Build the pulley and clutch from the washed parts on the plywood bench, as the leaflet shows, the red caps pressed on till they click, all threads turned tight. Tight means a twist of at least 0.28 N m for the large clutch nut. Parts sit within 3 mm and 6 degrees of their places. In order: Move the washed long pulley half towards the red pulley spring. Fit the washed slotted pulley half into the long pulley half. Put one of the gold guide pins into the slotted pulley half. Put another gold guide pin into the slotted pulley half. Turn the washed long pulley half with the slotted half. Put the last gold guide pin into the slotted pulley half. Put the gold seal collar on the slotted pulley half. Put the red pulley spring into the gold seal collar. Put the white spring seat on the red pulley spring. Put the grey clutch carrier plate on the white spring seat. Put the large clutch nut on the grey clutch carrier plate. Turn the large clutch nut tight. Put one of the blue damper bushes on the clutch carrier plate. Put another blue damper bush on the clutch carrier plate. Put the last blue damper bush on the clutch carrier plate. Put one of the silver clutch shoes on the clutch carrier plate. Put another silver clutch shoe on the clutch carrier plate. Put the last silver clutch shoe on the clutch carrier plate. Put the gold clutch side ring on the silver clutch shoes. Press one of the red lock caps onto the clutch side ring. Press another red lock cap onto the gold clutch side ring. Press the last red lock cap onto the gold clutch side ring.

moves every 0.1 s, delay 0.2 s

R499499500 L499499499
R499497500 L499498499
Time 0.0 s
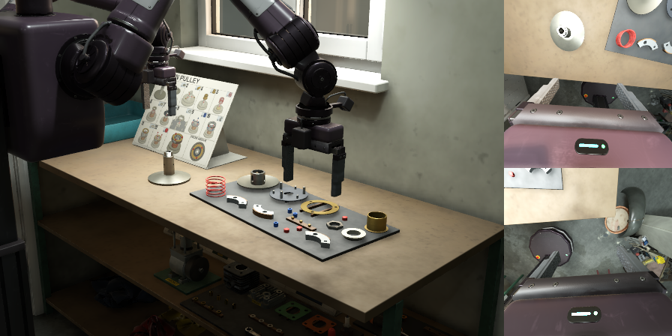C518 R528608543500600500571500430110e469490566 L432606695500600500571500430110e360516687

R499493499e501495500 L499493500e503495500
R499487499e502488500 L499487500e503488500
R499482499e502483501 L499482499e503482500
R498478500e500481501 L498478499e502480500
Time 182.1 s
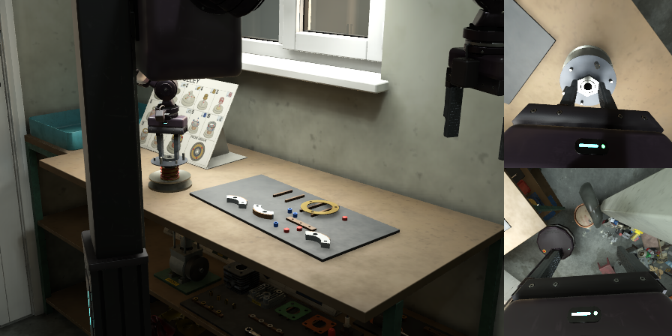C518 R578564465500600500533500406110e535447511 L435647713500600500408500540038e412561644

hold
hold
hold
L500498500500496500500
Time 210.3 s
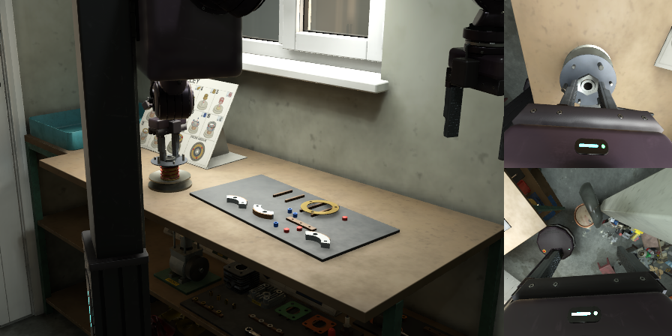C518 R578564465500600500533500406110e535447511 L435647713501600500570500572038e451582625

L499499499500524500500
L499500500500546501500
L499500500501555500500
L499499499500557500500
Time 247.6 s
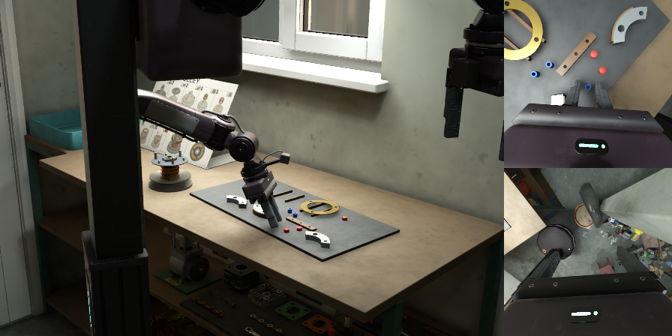C518 R578564464500600500533500406110e535447511 L515664629539592489475499403028e418573614

hold
L499498500
L499492500
L499487500
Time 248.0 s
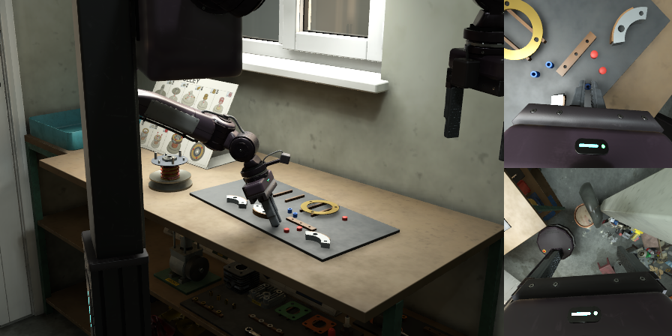C518 R578564464500600500533500406110e535447511 L515664629539592489475499403011e418573614

L499488500
L499493500
L499497500
hold
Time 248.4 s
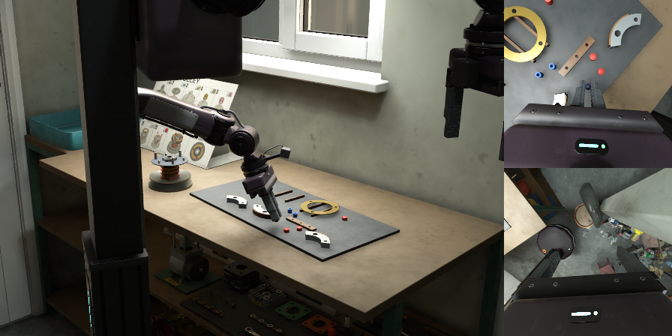C518 R578564464500600500533500406110e535447511 L515660629539592489475499403011e416573614

hold
L497485504500498500500
L494472508500497500500
L488472515500494501500
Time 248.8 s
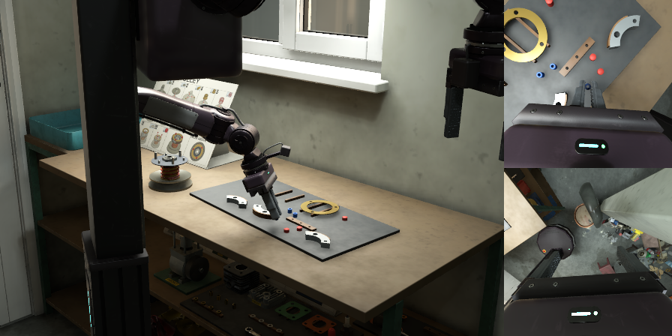C518 R578564464500600500533500406110e535447511 L515658629539592489475499403011e415572613

L482477523500490501500e492495491
L476479532499486502500
L471479537499484502500
L469479539500483502500
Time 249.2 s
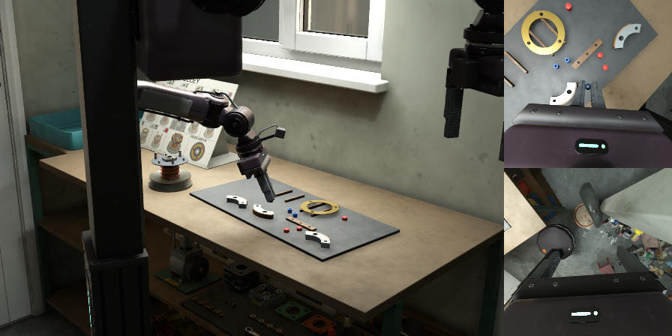C518 R578564464500600500533500406110e535447511 L509647637539592494487499401011e411569610

L468480539500483502500
L466482538499483502500
L465484538500482501500
L463486537500482501500
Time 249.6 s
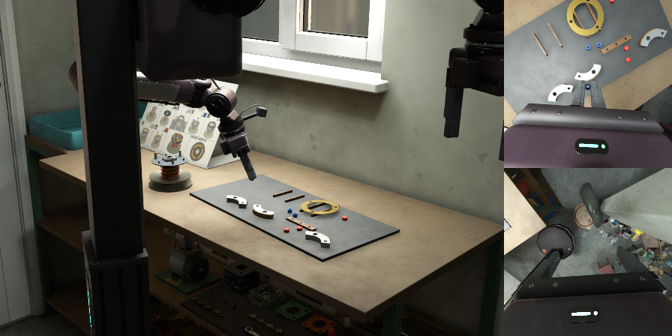C518 R578564464500600500533500406110e535447511 L496638655536593503513498401011e407567608

L461488536500482501500
L460490536500482501500
L459492535501482501500e496497499
L458495534501482501500e497497498
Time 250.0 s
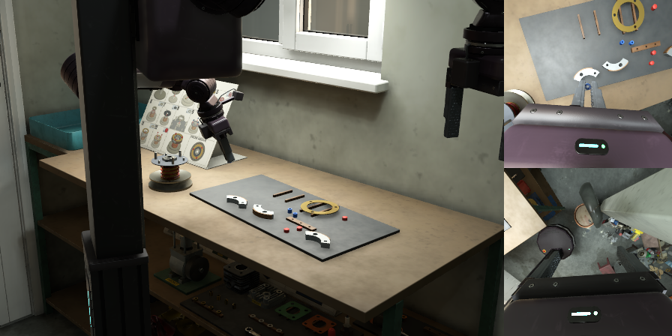C518 R578564465500600500533500406110e535447511 L480632671532594513540499408011e404564608

L457497533501482500500e497497498
L456500532501482499500
L455502530501482499500
L454504529502482500500
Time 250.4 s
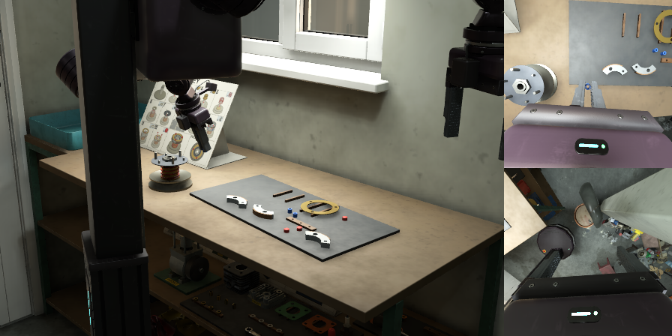C518 R578564465500600500533500406110e535447511 L461630686527594522563499423011e402562607

L454506528503481499500
L454508526503481499500
L457510524502483499500
L468514517502488499500
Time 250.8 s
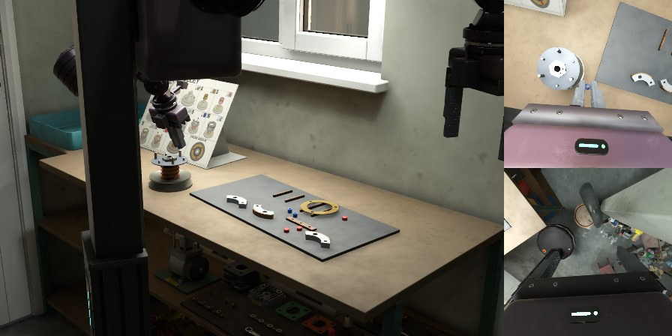C518 R578564465500600500533500406110e535447511 L441632699522593531583500444011e402562606

L480516510502493499500
L490514505501496500500
L496511502
L499507500
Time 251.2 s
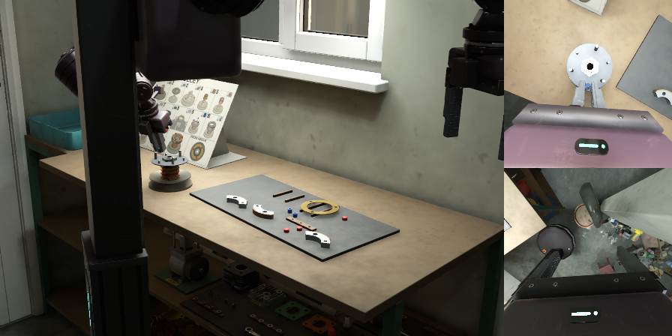C518 R578564465500600500533500406110e535447511 L429639706518592536590499457011e403563607

L499504499
L499502499
L499501499
hold
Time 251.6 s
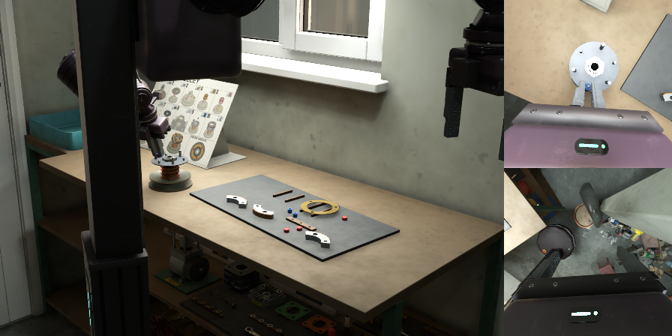C518 R578564465500600500533500406110e535447511 L429642706517592536591500458011e403563608

hold
L500503499
L501506499
L501506500
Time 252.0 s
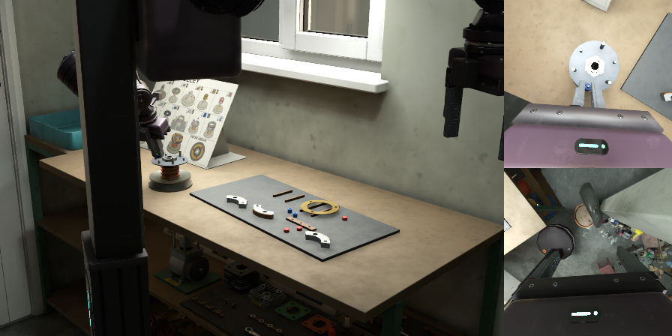C518 R578564465500600500533500406110e535447511 L429642706517592536591500458011e403564608

L500505500
L499504500
hold
hold
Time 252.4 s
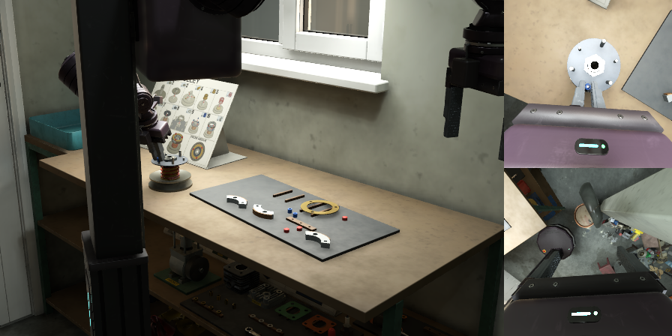C518 R578564465500600500533500406110e535447511 L429645706517592536591500458011e404564608

L500500500
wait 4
L499502500
L499504500500500499513
hold
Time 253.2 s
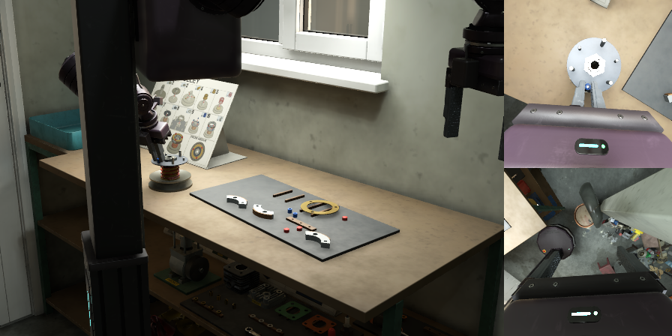C518 R578564465500600500533500406110e535447511 L429645706517592536591500458011e404564608

hold
hold
hold
hold
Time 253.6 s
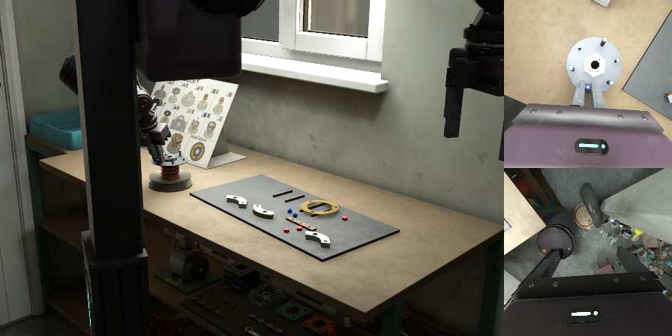C518 R578564464500600500533500406110e535447511 L429646706518591536591499458022e404564608

hold
hold
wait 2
L500500499
hold
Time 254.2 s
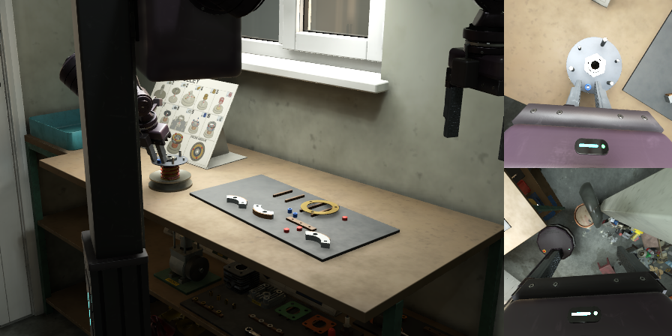C518 R578564465500600500533500406110e535447511 L429646706518592536591499458024e404564608

L500499499
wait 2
L500481499
L501464498500501501500
L502470497500502501500
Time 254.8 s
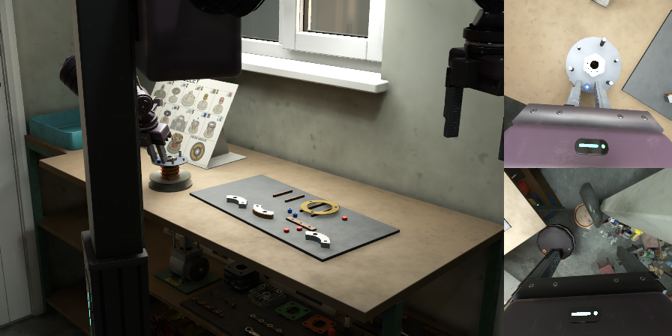C518 R578564465500600500533500406110e535447511 L430643706518591536591499458024e404564608

L505484496500503501500
L509493494500505502500
L514498492499507503503
L526503486499513506500
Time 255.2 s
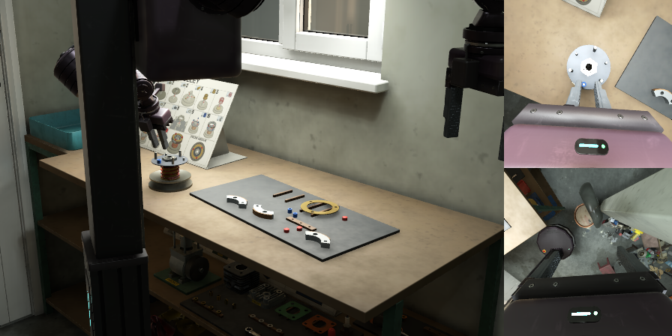C518 R578564465500600500533500406110e535447511 L432634704517592536589502454024e402562607

L537507479499519508504
L542508476498521509500
L544508475498522509500
L544509475498522509500
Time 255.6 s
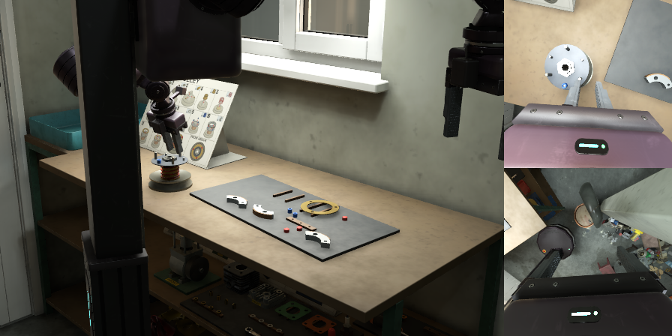C518 R578564465500600500533500406110e535447511 L447637696515594529573510433028e402562608

L544509476498522508500
L543508476498523507500
L543508475498523507500
L543509475497523507500
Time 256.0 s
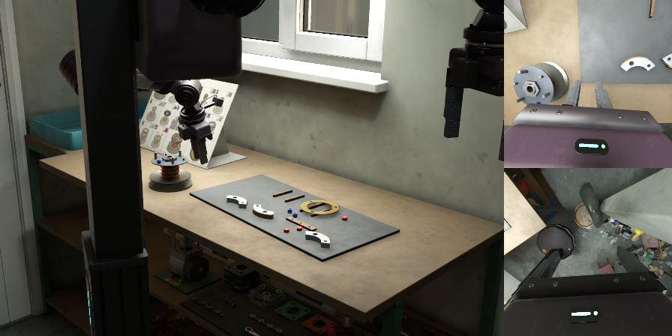C518 R578564465500600500533500406110e535447511 L467641685511597522545515412028e404564615

L544508476497523506500
L544508476497522506500
L543508475496522506500
L543508475496523505500
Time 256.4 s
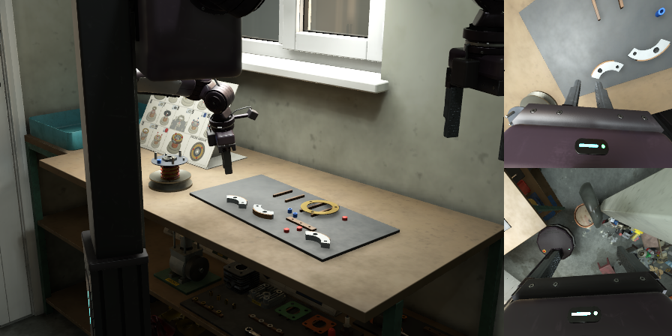C518 R578564465500600500533500406110e535447511 L486645674508599515510514402028e412569626

L544508475496523504500
L544508476496523504500
L543508476496523504500
L542509476496523503500
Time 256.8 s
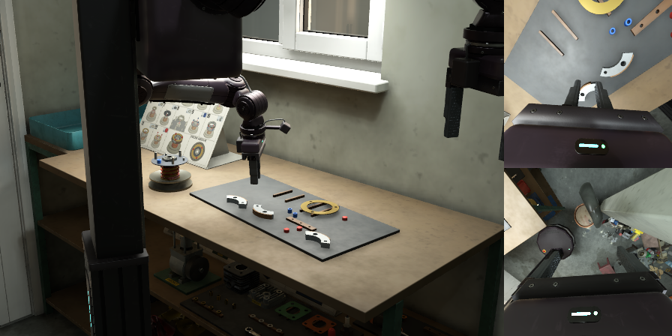C518 R578564465500600500533500406110e535447511 L506648664504600507474508404028e429575634

L539511477496521503500
L528514483497515502500
L516515490498509501500
L506513496499504500500
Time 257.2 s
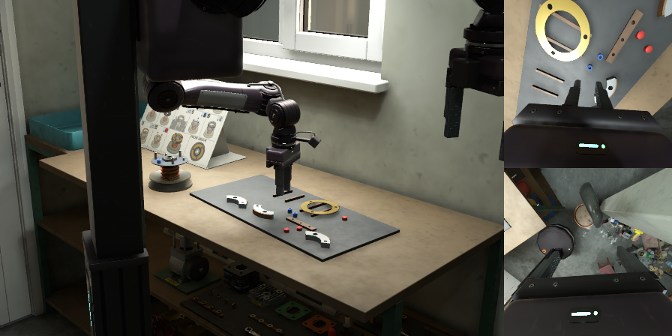C518 R578564465500600500533500406110e535447511 L523654654500600501446501416028e446578638

L502510498499501499500
L499508499
L499504500
L499502500500500500500
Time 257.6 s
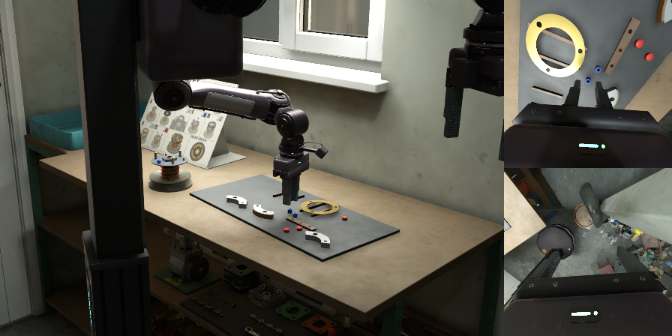C518 R578564465500600500533500406110e535447511 L525659653500600500443500418028e448577640

hold
hold
hold
hold
hold
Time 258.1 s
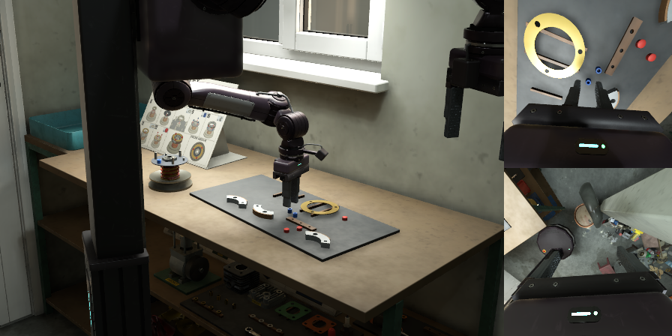C518 R578564464500600500533500406110e535447511 L525660653500600500443500418028e448577640

hold
L499499501
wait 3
L498509499
L498517499
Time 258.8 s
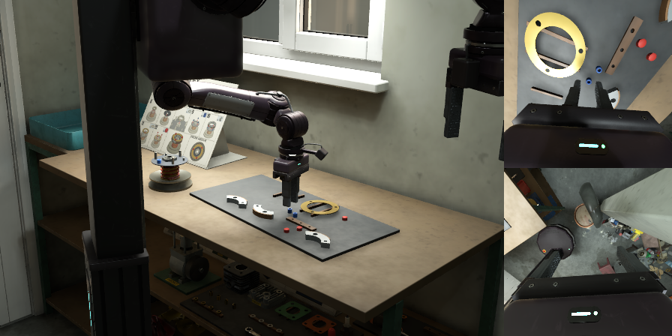C518 R578564465500600500533500406110e535447511 L525659653500600500443500418028e448577640

L498513499
L499506500
hold
hold
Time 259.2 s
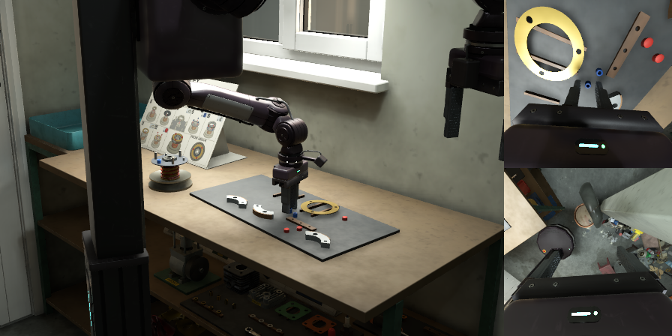C518 R578564465500600500533500406110e535447511 L524665653500600500443500418028e448577641

hold
L499499500500500500472
hold
hold
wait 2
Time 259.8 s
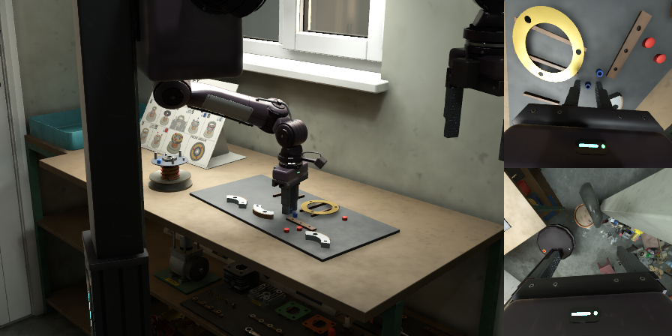C518 R578564465500600500533500406110e535447511 L524665653500600500443500418028e448577641

hold
hold
hold
L499496500
L499489500
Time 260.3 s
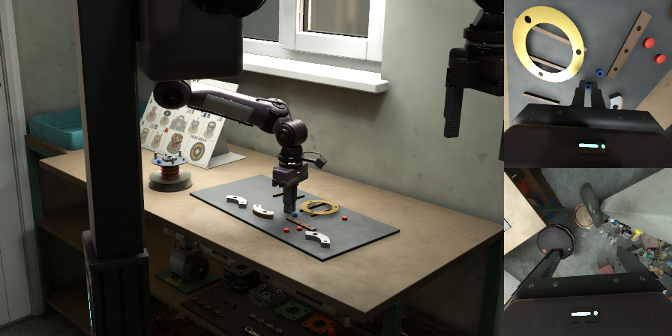C518 R578564465500600500533500406110e535447511 L524665653500600500443500418010e448577641

L499486499
L499490499
L499495499
L499498500
